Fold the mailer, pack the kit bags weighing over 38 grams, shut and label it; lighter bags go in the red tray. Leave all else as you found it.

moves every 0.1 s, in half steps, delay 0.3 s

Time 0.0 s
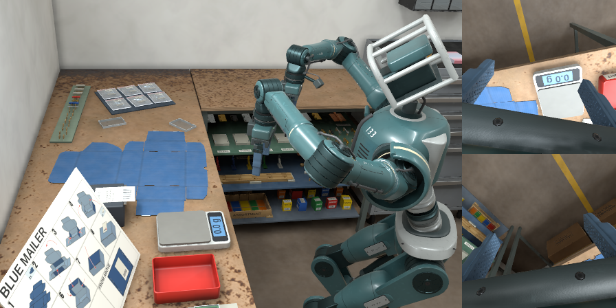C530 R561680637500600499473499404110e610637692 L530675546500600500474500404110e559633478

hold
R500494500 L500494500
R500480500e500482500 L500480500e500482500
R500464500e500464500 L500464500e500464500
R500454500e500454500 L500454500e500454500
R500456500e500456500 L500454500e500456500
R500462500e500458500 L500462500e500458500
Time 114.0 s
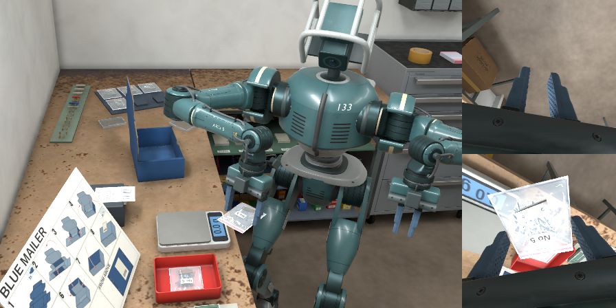C530 R517696512489599486579500439081e471645572 L617688491492598481593500462024e691648526

B490486468
B486480456
B483475445
B481472437
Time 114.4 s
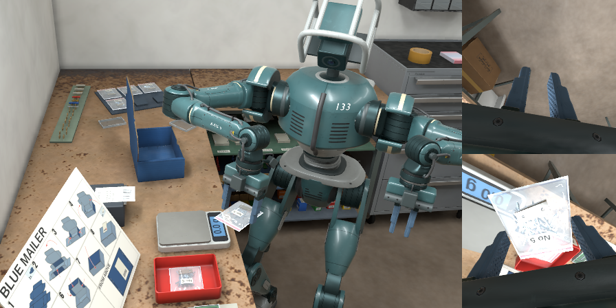C530 R514696514489599487578500437081e469645577 L613688492491598481592500460024e688648525

B478469430
B477467426
B476467424
B476468424
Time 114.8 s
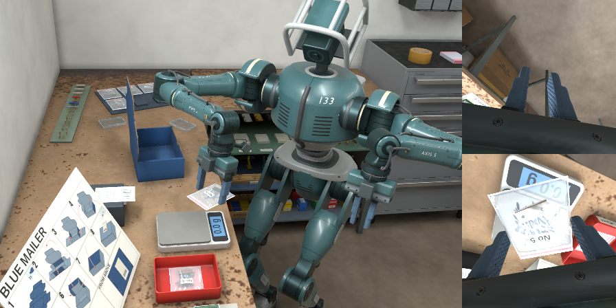C530 R496696534487599488569500428081e458645606 L591688498489598482586500448024e666648520

B477469427
B479471433
B482474441
B485478451
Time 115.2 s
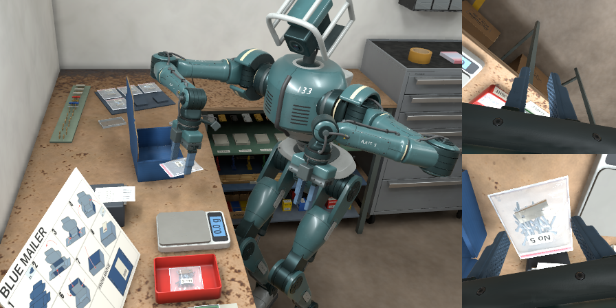C530 R469696576485599492549500413081e451645650 L553688518485598486570500429024e635648520

B489483462
B493489474
B496494487
hold
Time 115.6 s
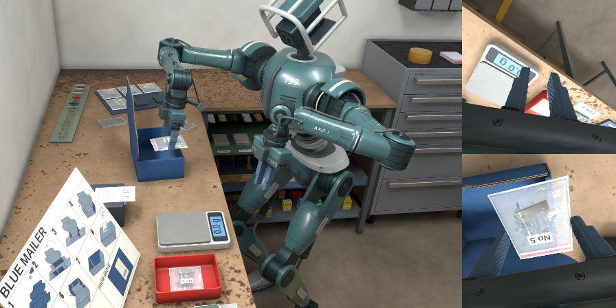C530 R458696610484599494532500405081e453645686 L529688538483598488556500417024e610648525

hold
hold
hold
hold
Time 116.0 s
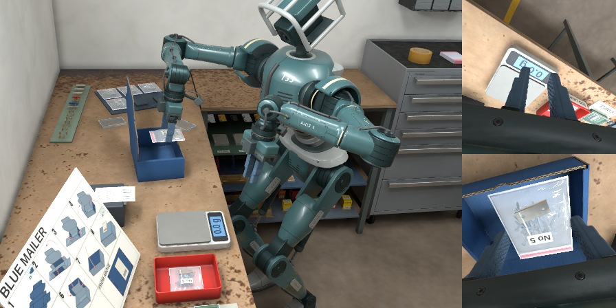C530 R456696620483599495528500404081e455645696 L523688544482598489552500414024e603648527

R476526491
R451554484
R455574486
R476578491
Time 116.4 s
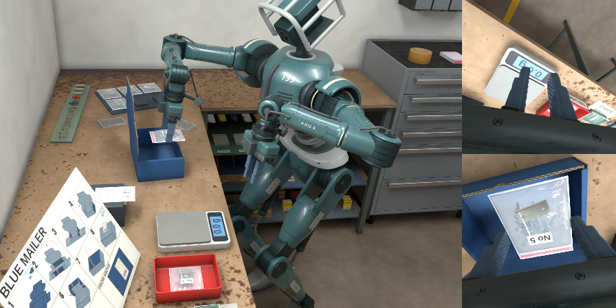C530 R456696619483599495528500404081e455645696 L523688544482598489552500415024e604648527

R492582496
R498584500e500534498
R500574500
R500554500
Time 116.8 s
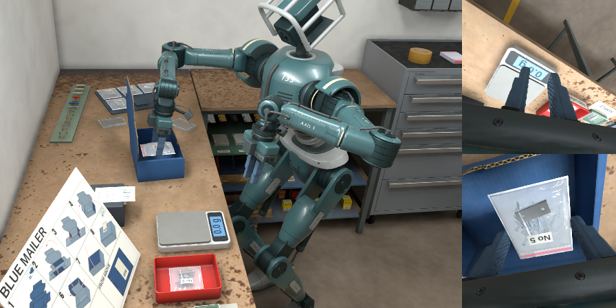C530 R447710617484599496528500404081e454653694 L523688544482598489552500415024e604648527

R500528500
hold
hold
hold
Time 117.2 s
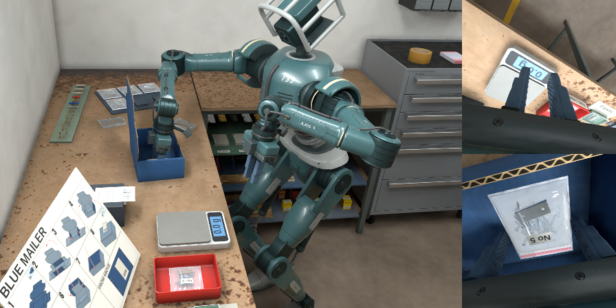C530 R447725617483598496528500404081e454659693 L523688544482598489552500415024e604648527

hold
hold
R502500498
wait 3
R500500500500500500510
R500500500500500500507
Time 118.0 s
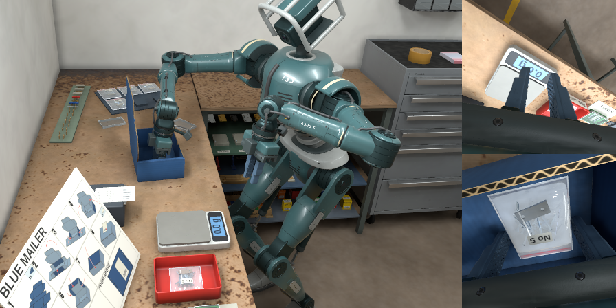C530 R447726616483598496528500404081e454660693 L523688544482598489552500415024e604648527

hold
hold
R500488500
R500466500
R498436500
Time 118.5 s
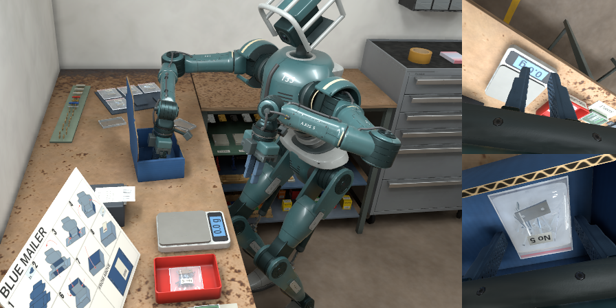C530 R447726616483598496528500404088e454660693 L523688544482598489552500415024e604648527

R498408500
R508396506e500446508
R527400513500502500500e502444510
R524422533500508500500
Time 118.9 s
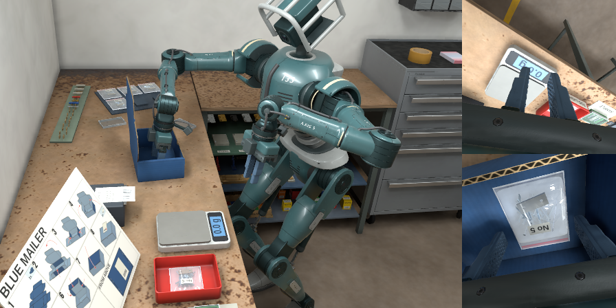C530 R447719616483598495528500404088e454657693 L523688544482598489552500415024e604648527

R503454562502516500500
R478480587502526502500
R465494602500530502500
R461498606500532502500
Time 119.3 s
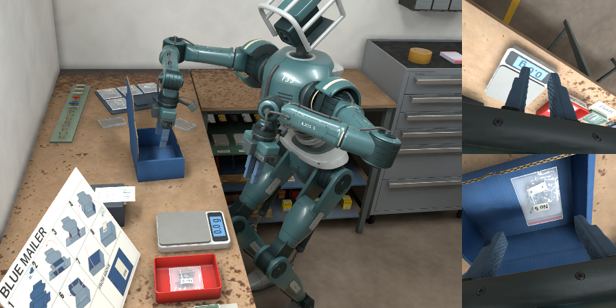C530 R451699620483598495525500403088e454647697 L524688543482598489552500415024e604648527

R459500606502534502500e516502589
R457500606502534502500e522500585
R455500606502532502500e526506581
R455498606502532502500e530508577
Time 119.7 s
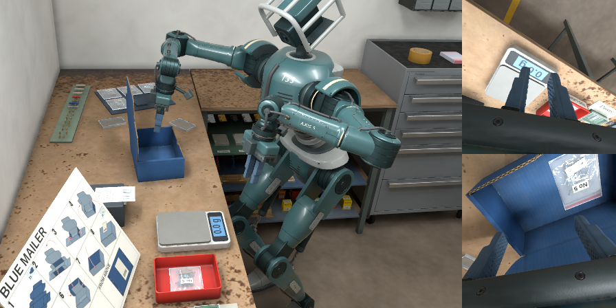C530 R445696640481598499505500400088e456647715 L523688544482598489552500415024e604648527

R453496604502534502500e531506569
R453496602502534502500
R451496602502532502500
R449496602502532504500
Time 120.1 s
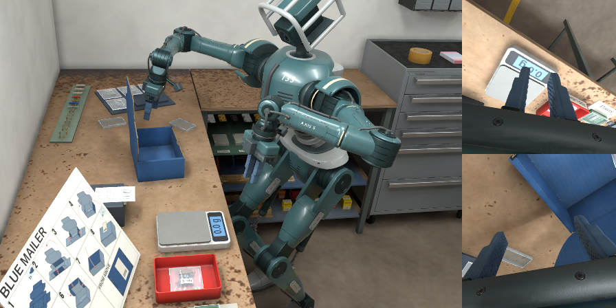C530 R436696663481598505480501402088e461648733 L523688544482598489552500415024e604648527

R447496601502532504500
R444498597502532502500
R442498597502534502500
R440500595502534504500
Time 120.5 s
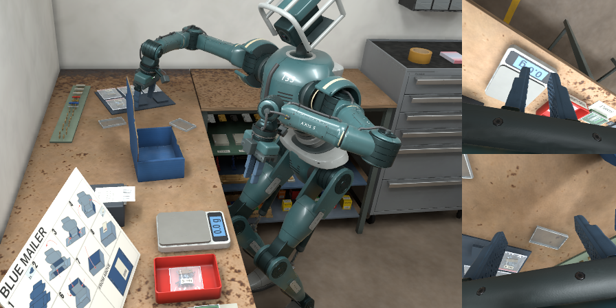C530 R425695685481598511457501410088e468650746 L523688544482598489552500415024e604648527

R436500595502532504500
R434500591502532502500e504496502
R434500591500532502500e496492494
R434500589500532504500e491494488
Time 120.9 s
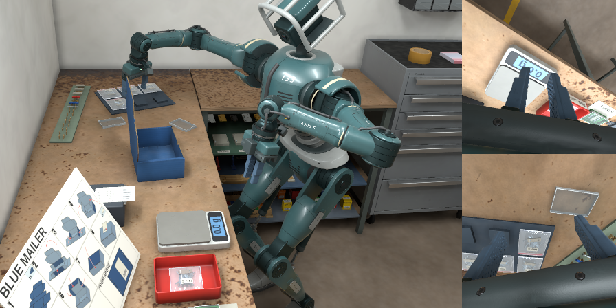C530 R413695706483597516436501423088e473651752 L523688544482598489552500415024e604648527

R432502589502532504500
R447502569502526502500
R473500531502512502500
hold
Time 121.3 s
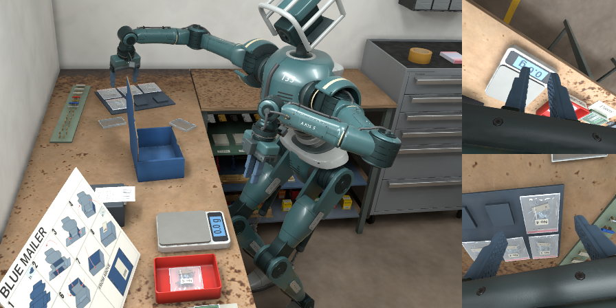C530 R399695727486597520419501441088e472651751 L524688544482598489552500415024e604648527

hold
hold
hold
R498538504500500500504
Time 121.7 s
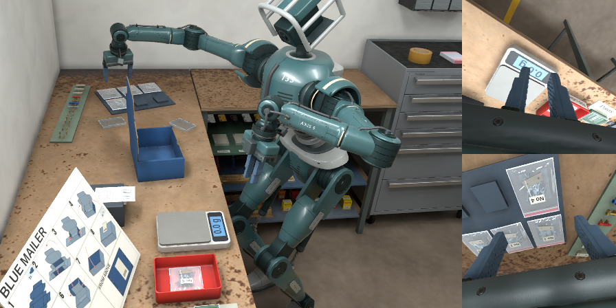C530 R392695736488597523413500451088e469650747 L523688544482598489552500415024e604648527

R496576508
R495592512
R494588510
R498574508
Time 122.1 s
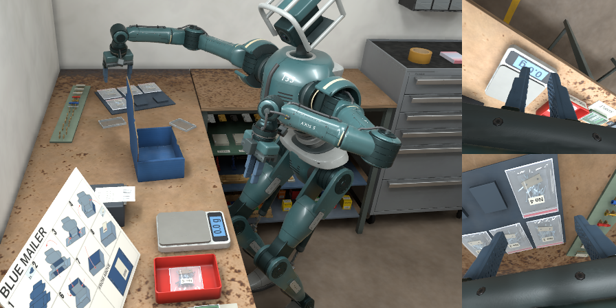C530 R392695736487597523413500451088e469651747 L523688544482598489552500415024e604648527

R498560504
R500548502
R500540498
R500524500e496500496
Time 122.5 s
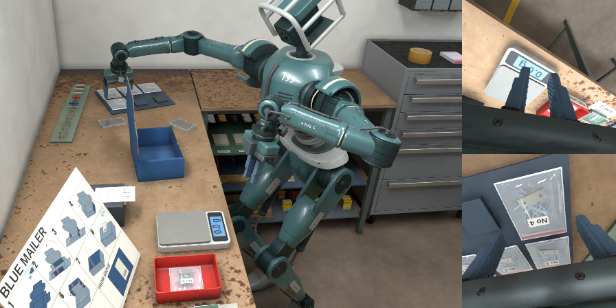C530 R391716738488597523413500451092e469656747 L523688544482598489552500415024e604648527

hold
hold
hold
R500500500500500500486
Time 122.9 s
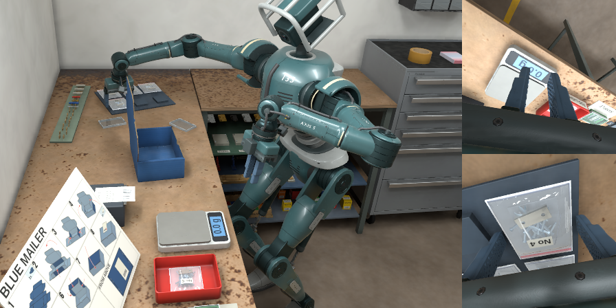C530 R391725738488597523413500451092e468658746 L523688544482598489552500415024e604648527

hold
hold
hold
R500492500
